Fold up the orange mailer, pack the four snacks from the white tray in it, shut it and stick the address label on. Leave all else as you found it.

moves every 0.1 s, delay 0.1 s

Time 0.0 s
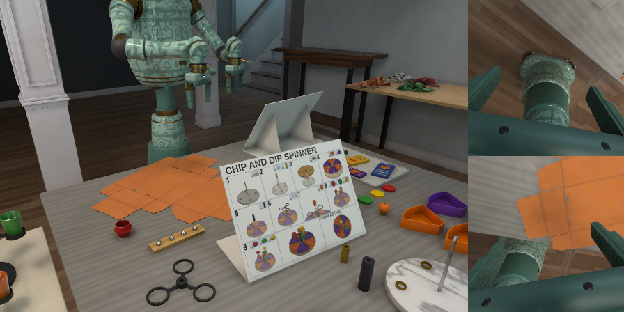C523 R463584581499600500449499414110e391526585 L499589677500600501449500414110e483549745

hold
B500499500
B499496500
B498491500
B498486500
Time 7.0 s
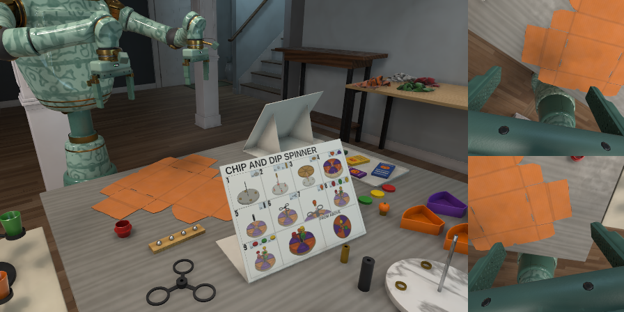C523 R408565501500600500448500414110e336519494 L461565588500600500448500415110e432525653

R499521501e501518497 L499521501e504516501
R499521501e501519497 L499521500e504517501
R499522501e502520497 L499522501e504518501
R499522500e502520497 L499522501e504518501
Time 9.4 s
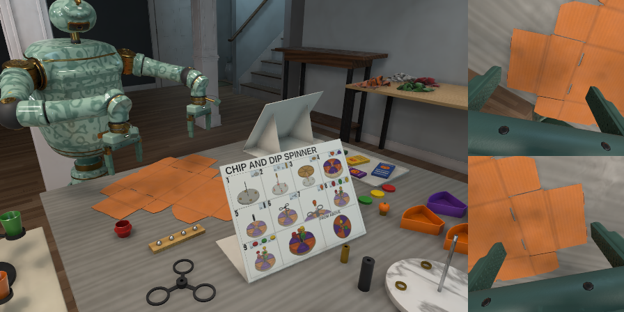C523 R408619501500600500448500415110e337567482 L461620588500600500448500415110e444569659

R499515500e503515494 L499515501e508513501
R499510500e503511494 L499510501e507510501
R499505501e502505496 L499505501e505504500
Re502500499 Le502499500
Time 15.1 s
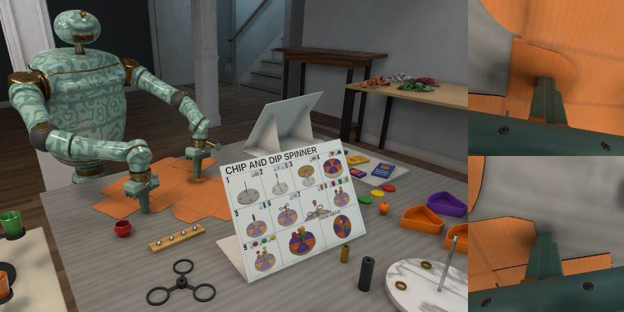C523 R423655489500600499448499415000e352586493 L460653551491598485449482416000e437590626

R501500504
R502495505
R503489506501499500500
R504484508
R505481510
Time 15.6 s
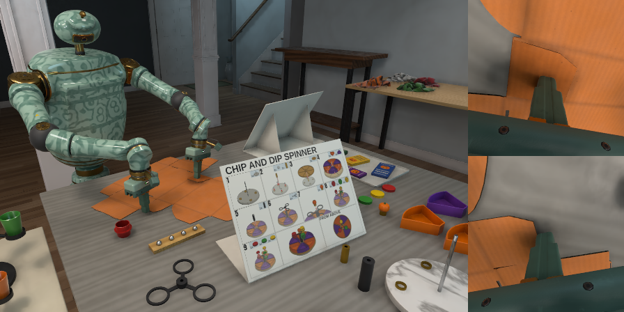C523 R423652490499600499448498415000e352584492 L460653551491598485449483416000e437590626

R507478513502500499500 L499506500
R510477517
R514479525
R518484532
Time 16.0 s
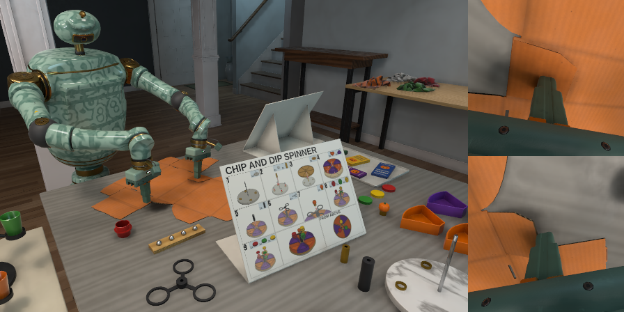C523 R425643493499600499447499415000e354580492 L460653552491599485449483416000e437590626

R522495539503499498500
R523506538505500497500
R521512534507500496500
R518519531509500494500
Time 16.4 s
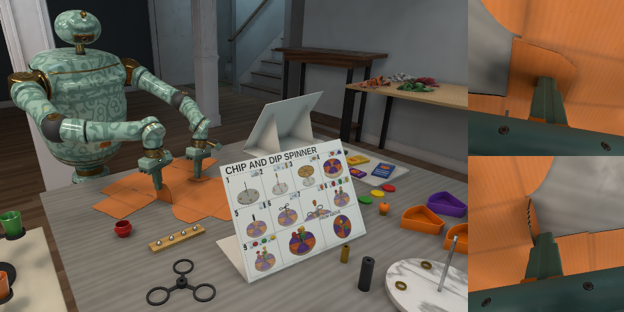C523 R434641508502600504448504415000e362581500 L460653552491598485449482416000e437590626

R514524523509500494500
R509524515507500495500
R504518507
R501511503501500499500
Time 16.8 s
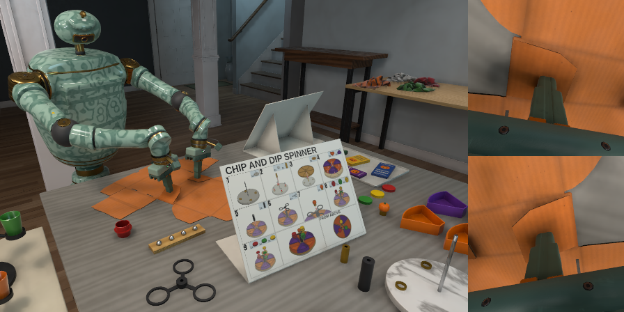C523 R440651517509599514449517416000e363587504 L460653551491598485449483416000e437590626

R500507501
R500506500
R500506500
hold
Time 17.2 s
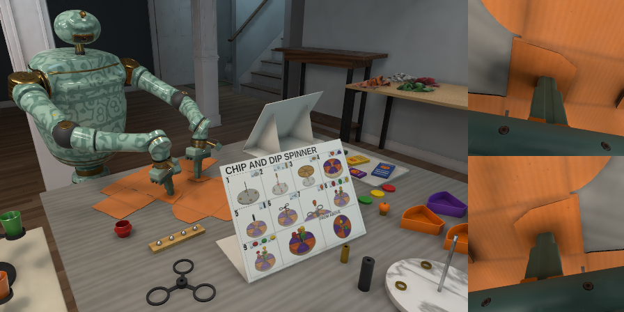C523 R440653518509598515449517416000e363588505 L460653552491598485449483416000e437590626

hold
R496488494497500502500 L502488506503500499500
R492471486494500504500 L506471514507500497500
R485464476491500505500 L513464525509500494500
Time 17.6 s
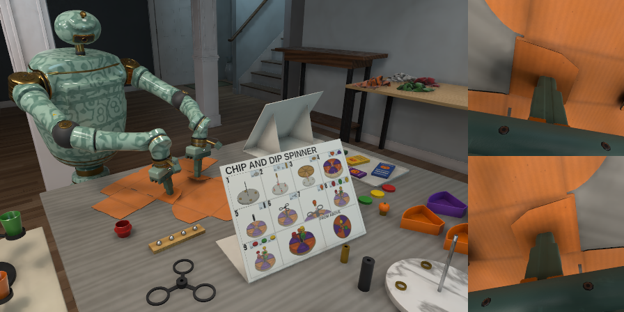C523 R439648515506599511448513415000e363585502 L462648554493599489448487415000e439587627

R475472471490500506500 L513472536510500494500
R459486474492500505500e474488471 L504486548508500496500
R446497482496500503500 L490498556505500498500
R437502494 L475503557
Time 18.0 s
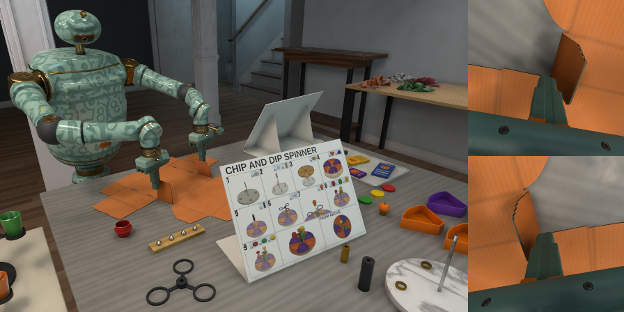C523 R424641505501600500448501415000e352580490 L463641572500600499448499415000e444583642

R435504504 L466505554
R436506512 L460506550
R438506516 L456506548
R438506519 L454506547
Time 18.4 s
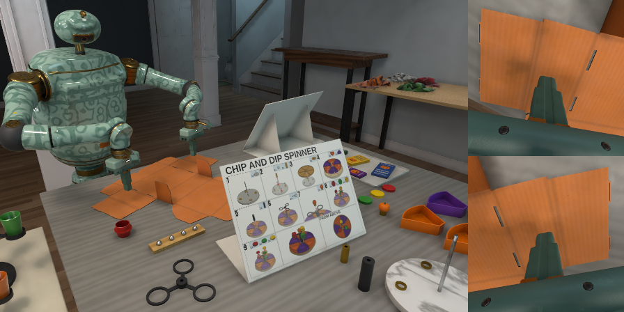C523 R398643509501600500448501415000e331581480 L448643593501600499448500415000e443584666

R439508519 L455508545
R445519518 L458519539
R455527516 L465529532
R473521510 L478522519
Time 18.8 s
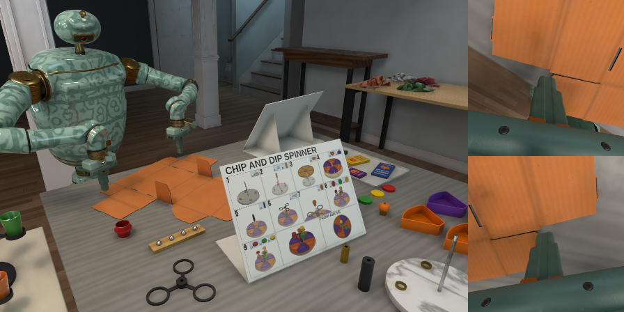C523 R376650517501600500448500415000e315583477 L431650609501600499448500415000e438586681

R490508504
R498501501
hold
R499500501 L500500501
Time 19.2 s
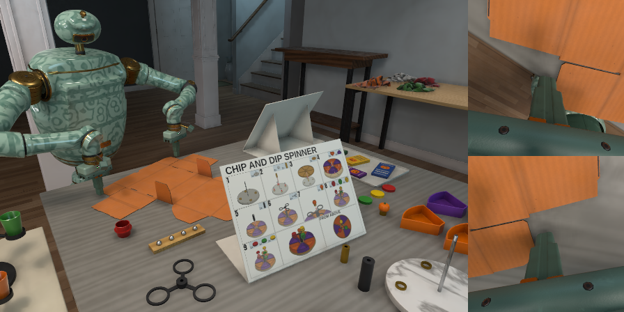C523 R374652517500600500448500415000e314584477 L429652610500600500448500415000e438587682

R500504502 L501504502
R501509502 L503508502
R501508501 L503507501
R500504501
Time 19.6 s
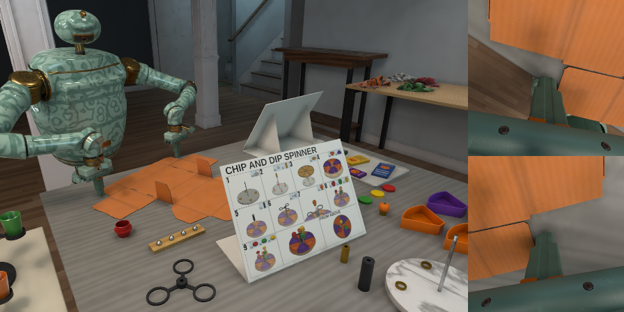C523 R374654518500600500448500415000e315586478 L430655611500600500448500415000e437588682

R500501503 L498501498
R501501505 L497501496
R502501505 L496501495
R503501505 L496500495
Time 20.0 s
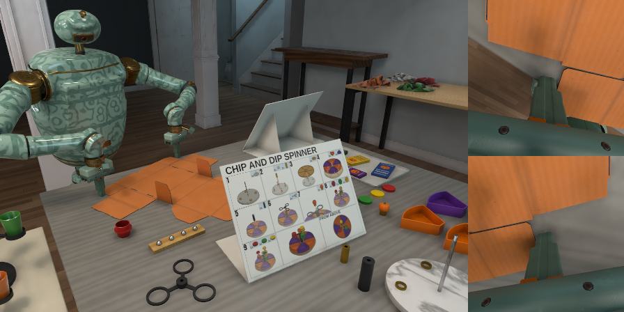C523 R374655519500600500448500415000e316586478 L430655610500600500448500415000e437588681

hold
R502501503 L498500499
hold
hold
L498495498500501501500
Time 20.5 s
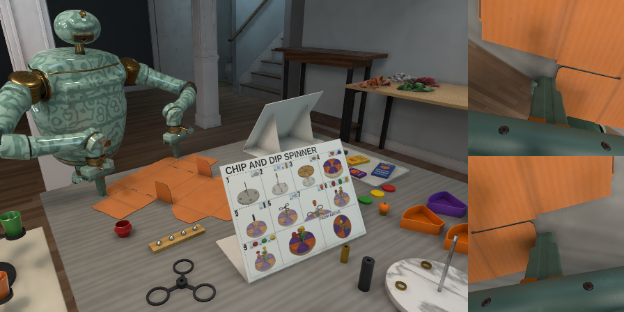C523 R375655519500600499448499415000e317586478 L429655609501600500448500415000e438588680

L497489496
L496484494
L495481492
L492478489
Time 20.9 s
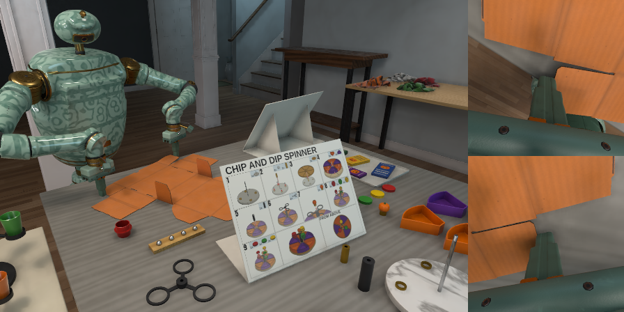C523 R375655519500600499448499415000e317586478 L429650608500600501447501415000e439586678

L489478485
L485481477
L481486470
L477497464497500502500
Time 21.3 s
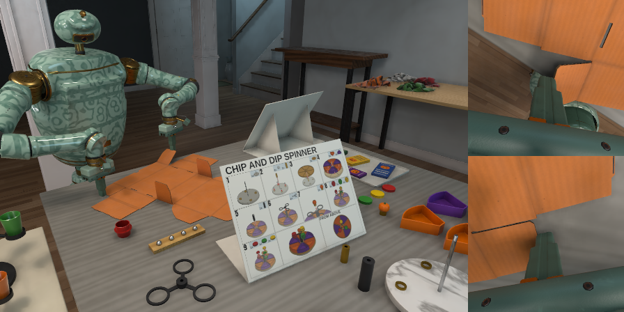C523 R375655520500600500448499415000e317586478 L425641601500600501447501415000e443583669

L478504465495500503500
L479513468492500504500
L482519472490500505500
L487523479491500505500
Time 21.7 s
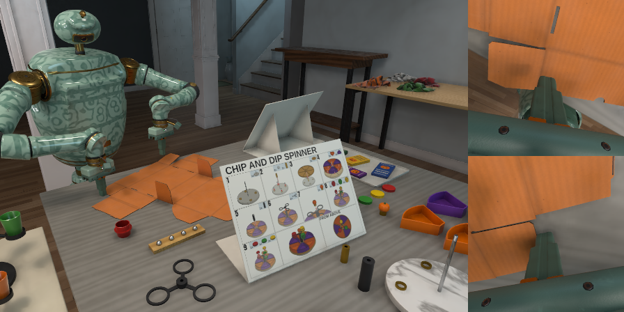C523 R375655520500600500448500415000e317586478 L416644587495600493447492415000e442590659

L491523486493500504500
L495517493
L498511498
L499507499
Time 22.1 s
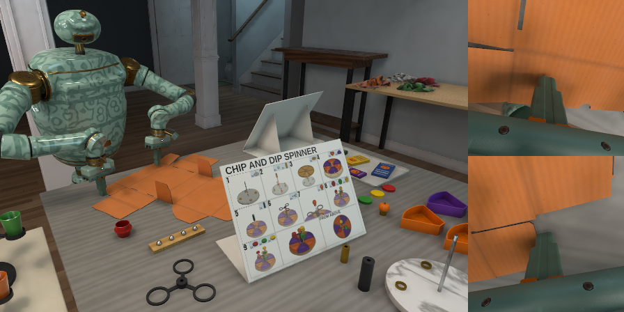C523 R375655520500600500448500415000e317586478 L412652582490599486448483416000e439596659

L500506500e496508502
L500504500e497506502
hold
hold
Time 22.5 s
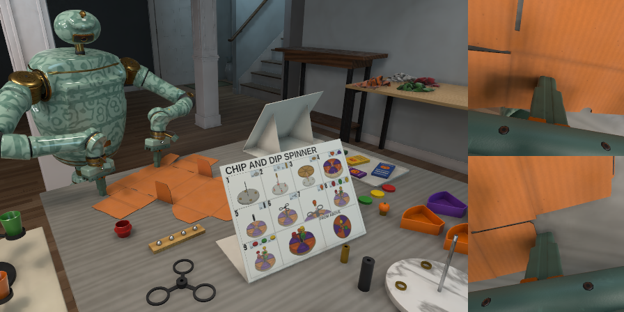C523 R375655520500600500448500415000e317586478 L412654582491598485448483416000e438598659

R501501501
R501500502
R502495503500501500500
R502489503
R503483505
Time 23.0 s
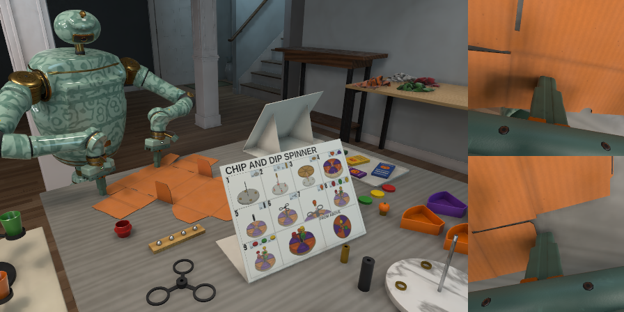C523 R375653520499600499447499415000e318585478 L412654582491599486448483416000e438598659

R504481507
R506479510
R509477515
R513478522
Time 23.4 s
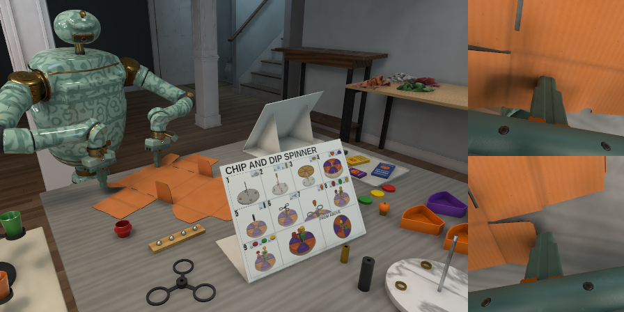C523 R377644523499600499447499415000e322581478 L412654582491599486448483416000e438598659

R517483529
R521494536503500499500 L499503500499501501500
R523507540505500497500
R522517537508500495500
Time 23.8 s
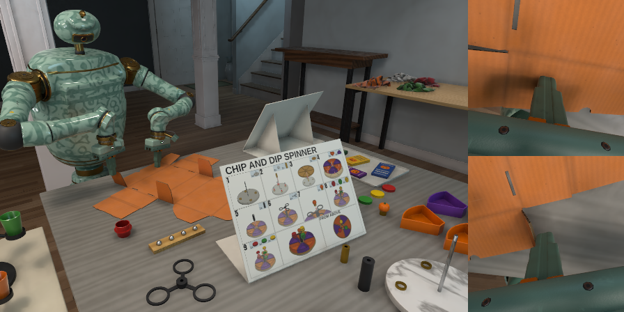C523 R386641536500600502447502415000e336581482 L412654582490598486448483417000e438598659

R518520531510500494500
R514523523509500494500
R510523515507500495500
R505518508
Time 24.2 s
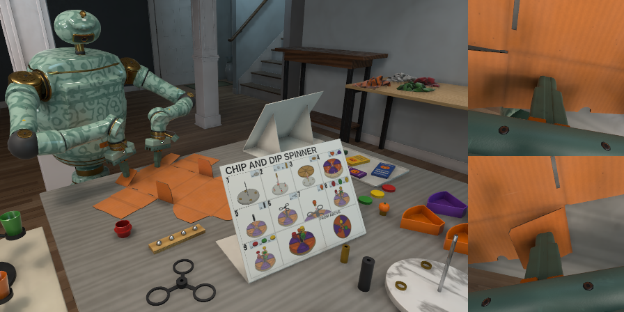C523 R392650546507599514447515416000e337591487 L412654582490598485448483417000e438598659

R502511503501500498500
R500507501
R500506501
hold
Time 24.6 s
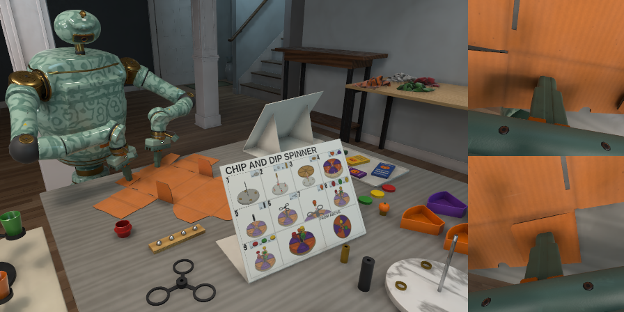C523 R392653547509599514448517416000e337594488 L412654582491598485447483417000e438598659

R499505500
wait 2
R496488495498500502500 L503484507503500498500
R491472488495500504500 L509466516507500496510
R486466477491500505500 L516461527509502494507
